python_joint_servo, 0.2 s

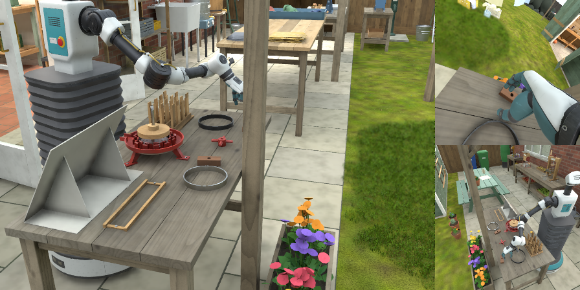R joints 1 55 85 19 -72 87, 407 -646 868, 17 3 -99, 15 -99 -1, 52, tips 15 14 125, 24 80 126, 7 80 125, -10 40 66, -22 39 60. Torso joints 360. Base. Camera -1243 -1701 1509, 74 54 -40, 59 -81 -1
arm.servo_j([0.024, 0.952, 1.486, 0.330, -1.261, 1.526])
arm.gripper.move(0.052)
arm.move_thumb(0.015, 0.014, 0.125)
arm.move_index(0.024, 0.080, 0.126)
arm.move_middle(0.007, 0.080, 0.125)
arm.move_ring(-0.010, 0.040, 0.066)
arm.move_little(-0.022, 0.039, 0.060)
torso.move(0.360)
base.move(0.000, 0.000, 0.000)

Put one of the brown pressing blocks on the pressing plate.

arm.servo_j([0.045, 0.943, 1.325, 0.313, -1.182, 1.520])
arm.move_thumb(0.015, 0.013, 0.125)
arm.move_ring(-0.010, 0.041, 0.066)
arm.move_little(-0.021, 0.039, 0.060)
